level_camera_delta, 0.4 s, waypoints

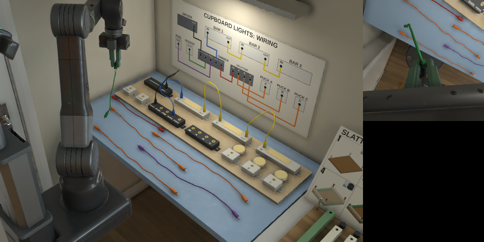R -250 898 1521, -2 99 -11, 98 0 -18, 12. Camera 1233, 1 61 79, 100 -1 0

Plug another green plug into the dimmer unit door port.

R558579546531548487488
